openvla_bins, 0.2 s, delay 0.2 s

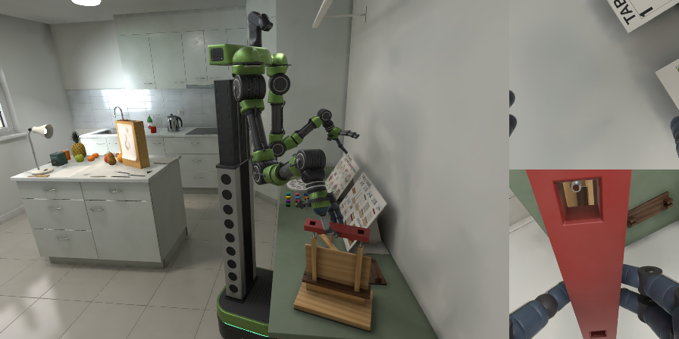R 261 189 901, 50 80 32, 37 -54 76, 32, tips 0 -25 145, 12 25 146, -12 25 146. L 576 -153 1679, 75 60 -29, -15 57 81, 126, tips 0 75 145, 12 -74 147, -12 -74 147. Base. Camera 1618, -3 -95 -32

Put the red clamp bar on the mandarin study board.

129 138 134 128 128 128 35 128 128 128 128 128 128 128 128 128 128 128 128 128 128 128 255 128 128 128 128 128 128 128 128 128 128 128 128
